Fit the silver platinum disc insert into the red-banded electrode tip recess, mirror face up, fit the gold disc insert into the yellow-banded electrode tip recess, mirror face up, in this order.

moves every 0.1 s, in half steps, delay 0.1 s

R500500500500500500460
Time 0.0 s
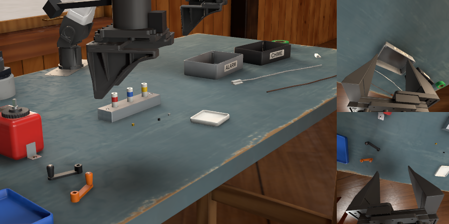C518 R475555442500600500525500597075 L511557586500600499524500597075

R506504511500494497460
R513510529500484492460
R527520559500474486473
R540530588498470484500
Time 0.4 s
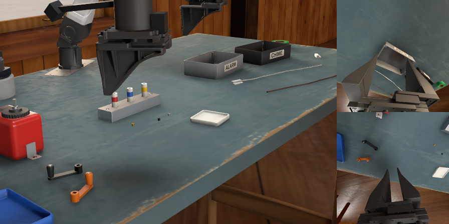C518 R476556445503600500519499598014 L511557586500600499524500597075

R548538604500470486500
R548538609500472486500
R548540612498474487500
R548540609497476489500
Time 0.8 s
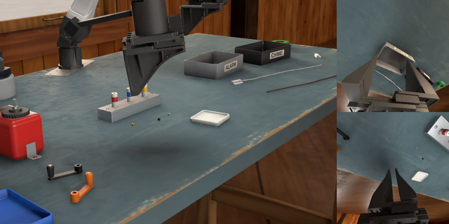C518 R485563465513599501499499600014 L511557586500600499524500597075

R548540609497478489500
R549540611495478487500
R545542604495476487500
R537542588495476487500
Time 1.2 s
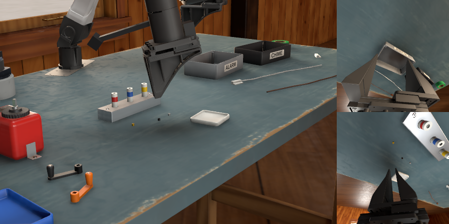C518 R494570485521598502484502599014 L511557586500600499524500597075

R527538564496482490500
R516534541496488493500
R509526520497492494500
hold
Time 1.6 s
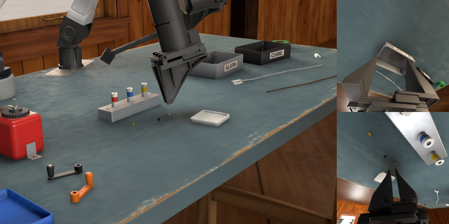C518 R499577497526597502474505596014 L511557586500600499524500597075

R501508501
hold
hold
R503508500503500500500
R502522504509500503500
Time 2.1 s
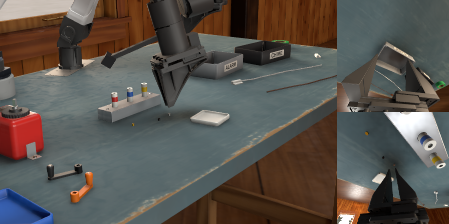C518 R499578497527596502473505596014 L511557586500600499524500597075

R503526506511498503500
R504522504510498504500
R503516503
R501510501504500501500
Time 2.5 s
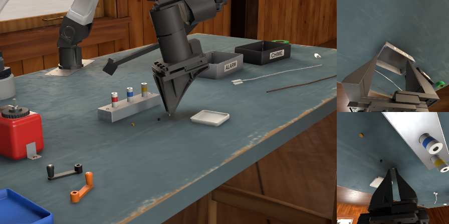C518 R499582498525597508472499596014 L511557586500600499524500597075

hold
hold
hold
R501502501
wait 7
R503500503
hold
hold
hold
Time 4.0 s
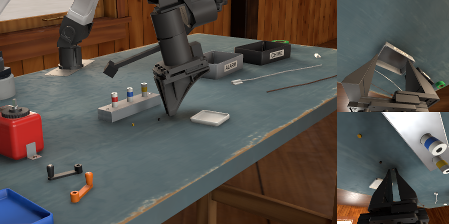C518 R499583498524597509473498596014 L511557586500600499524500597075

hold
hold
R500502503500500500493
hold
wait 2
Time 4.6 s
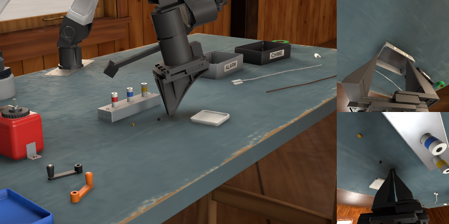C518 R499583498525597509472498596005 L511557586500600499524500597075

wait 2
R497476500
R490452499
R467430496500500500500
R442426497
R419434498499500499500
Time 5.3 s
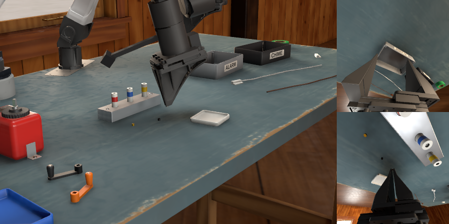C518 R497576498524597509472498596005 L511557586500600499524500597075

R407448499497500500500
R404464497
R411478495497500500500
R436498497
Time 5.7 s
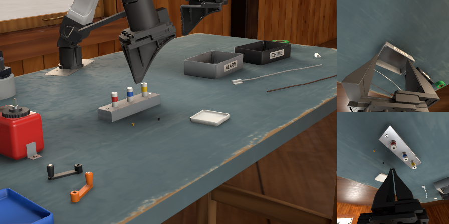C518 R481565498525597509471499596005 L511557586500600499524500597075

R462512499
R486514500
hold
hold
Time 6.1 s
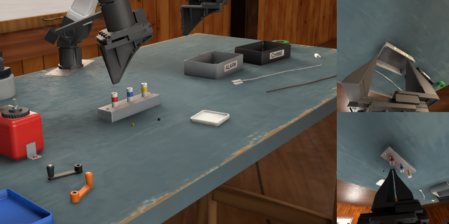C518 R472566498524597508471499596005 L511557586500600499524500597075

hold
R500512500
R500524500
R501522499
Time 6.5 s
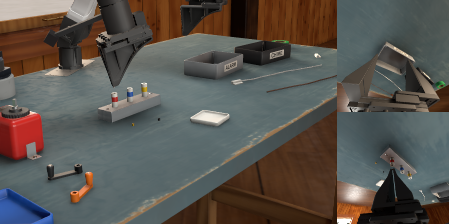C518 R472568498524597508471499596005 L511557586500600499524500597075

R503516500
hold
R501506499
hold
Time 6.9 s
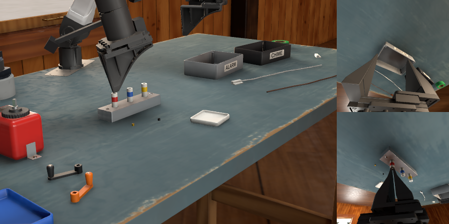C518 R472570498525597508471499596005 L511557586500600499524500597075

hold
hold
hold
R501502499
hold
hold
hold
hold
hold
R501502499
R500502497
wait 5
R500502497
R500502494
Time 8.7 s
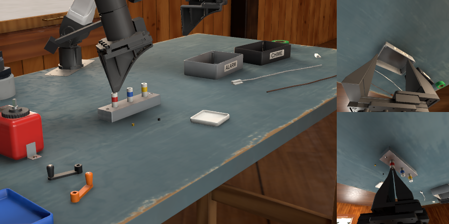C518 R472570497525597508471499596005 L511557586500600499524500597075

hold
R500500497
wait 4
R499500499497500500510
hold
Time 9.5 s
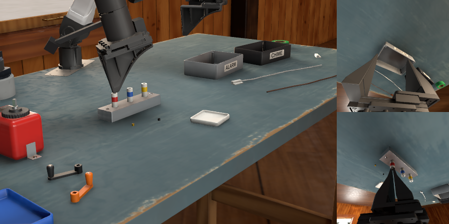C518 R472571497525597508471499596005 L511557586500600499524500597075

hold
R501500499500500500500
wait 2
R503478494
R511462486500502500500
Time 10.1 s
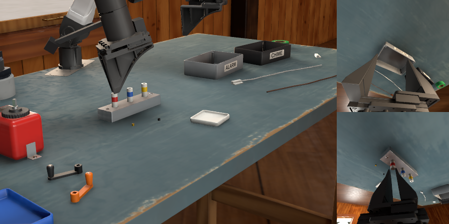C518 R472571497525597508471499596015 L511557586500600499524500597075

R530480460501508501500
R545516435504512501500
R544550434504512501500
R536566451503508500500
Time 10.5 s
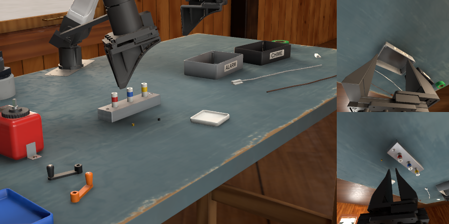C518 R477568491525597507476499597015 L511557586500600499524500597075

R522562471
R510546487
R504528496
hold
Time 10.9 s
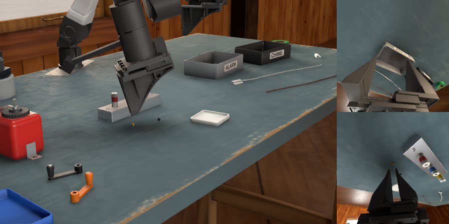C518 R482578484525597507480498598015 L511557586500600499524500597075

hold
hold
R500512503503500500500
R499520504
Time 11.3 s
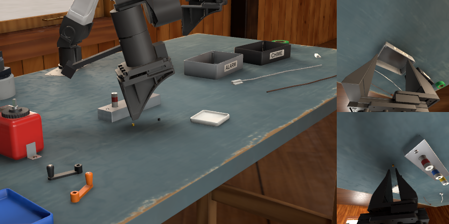C518 R482580483525597507480498598015 L511557586500600499524500597075

R499520504
R501516501
hold
hold
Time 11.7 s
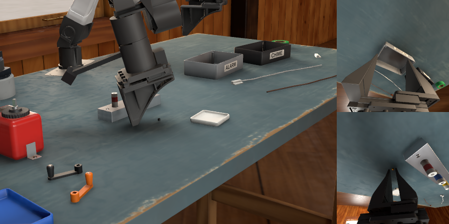C518 R482583484525596508480497598015 L511557586500600499524500597075

hold
hold
hold
R500500503
hold
R500500503
hold
hold
hold
hold
R500498503
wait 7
R500498503
hold
hold
R499500504501500501500
hold
R499500501
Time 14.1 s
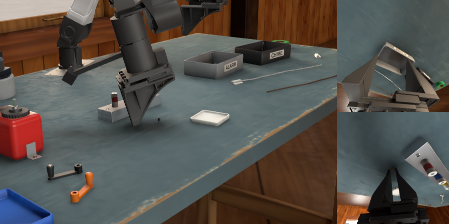C518 R482583484525596508480497598015 L511557586500600499524500597075

hold
hold
R499500501501500501492
hold
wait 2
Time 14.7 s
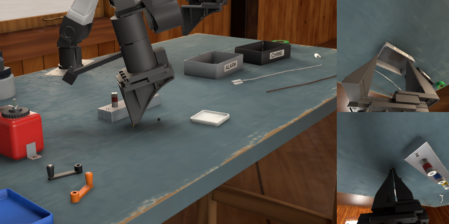C518 R482583484525596509480496598005 L511557586500600499524500597075

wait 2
R497476506
R496450516500496500500
R500432544500490500500
R506428575500482500500
R513434596500478500500
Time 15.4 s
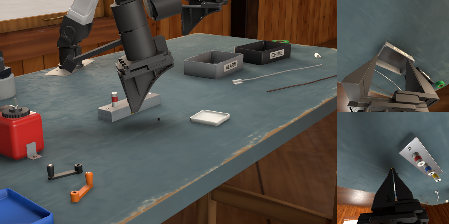C518 R482576488525596509477497597005 L511557586500600499524500597075

R515450603499478501500
R514466602499478501500
R513478593500478500500
R507498565500484500500
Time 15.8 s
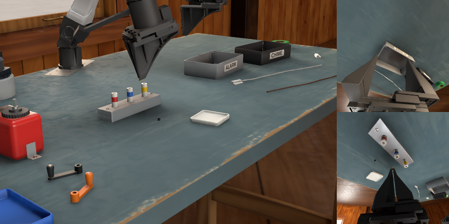C518 R485565507524596513462496593005 L511557586500600499524500597075

R501514537500490500500
R497516514499494501500
hold
hold
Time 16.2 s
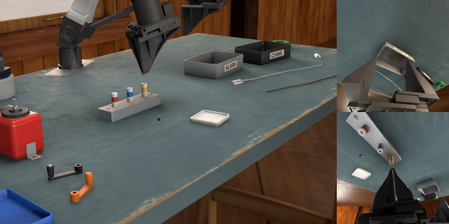C518 R486566515523596515455496589005 L511557586500600499524500597075

R501502501
R501504501
R503514500
R503522497
R501522499
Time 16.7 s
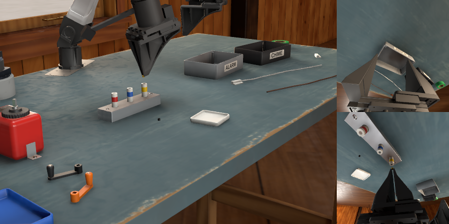C518 R486567515523596515455496589005 L511557586500600499524500597075

R503518500
R503512500
hold
hold
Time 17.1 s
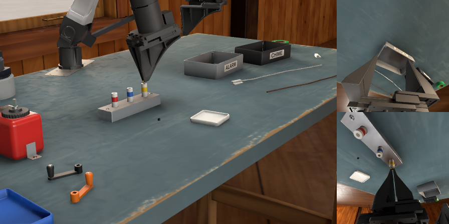C518 R486570515523596515455496589005 L511557586500600499524500597075

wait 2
R503504500
R501504499
R501504499
hold
R500504497
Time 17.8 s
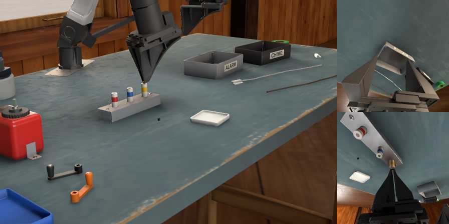C518 R486570515523596515455496589005 L511557586500600499524500597075

hold
hold
R500502500
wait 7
R499502499500500500510
hold
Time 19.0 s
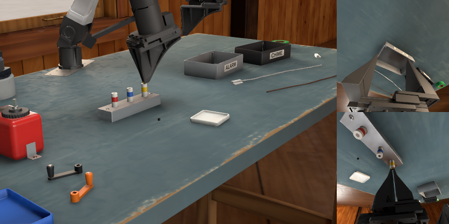C518 R486570515523596515455496589005 L511557586500600499524500597075

hold
R498502496
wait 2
R497482494
R494460492499498501540
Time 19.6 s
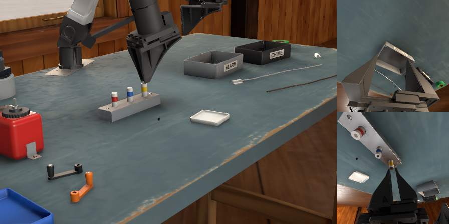C518 R486570516523596516455496589015 L511557586500600499524500597075

R483438483497500500540
R467428477499500499537
R454434470
R450448471
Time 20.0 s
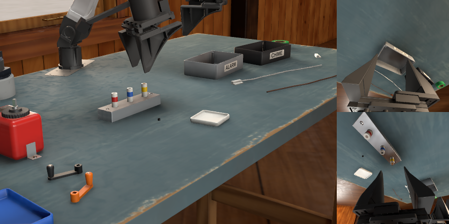C518 R483561513522596516455496589060 L511557586500600499524500597075

R456468474
R468480481
R481488488
hold
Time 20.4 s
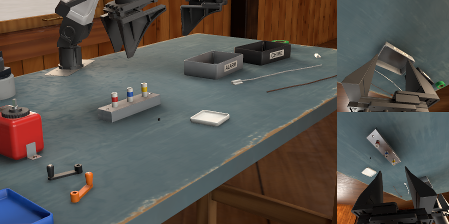C518 R475554509523596516455496589060 L511557586500600499524500597075

R497498497
hold
hold
hold
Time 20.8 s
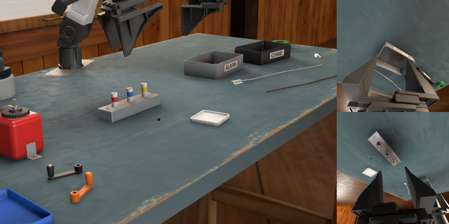C518 R474553509523596516455496589060 L511557586500600499524500597075

hold
hold
hold
hold
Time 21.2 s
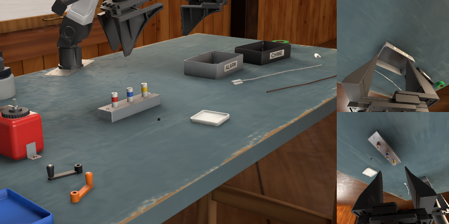C518 R474553509523596516455496589060 L511557586500600499524500597075

done
